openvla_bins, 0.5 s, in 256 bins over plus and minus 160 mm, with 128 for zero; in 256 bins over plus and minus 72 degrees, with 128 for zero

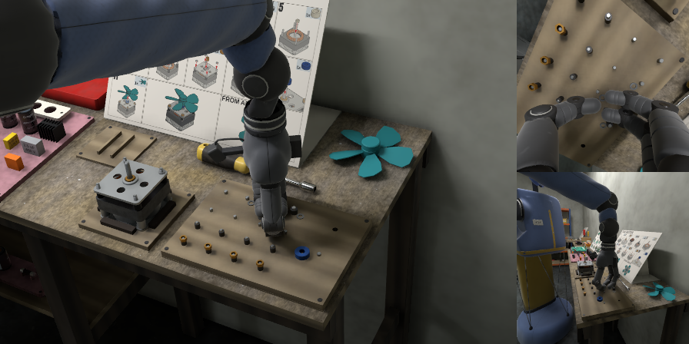R 21 74 1143, 6 79 61, -5 -61 79, 2, tips 0 -15 159, 15 12 160, -15 9 160. Camera 766, -7 -78 -62

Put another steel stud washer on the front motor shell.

128 121 123 128 128 128 1 128 129 128 128 127 127 128 127 127
